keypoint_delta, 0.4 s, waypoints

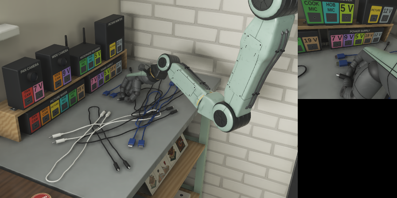R -87 709 1355, -45 86 -23, -47 0 88, 0, tips 23 41 128, 25 67 131, 8 52 88, -14 49 78. Base. Camera 707, 1 46 89, 100 -2 0

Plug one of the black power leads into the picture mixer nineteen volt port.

R500499500502499496498499504t500504498i501496498m500499494r500500494 B500500500
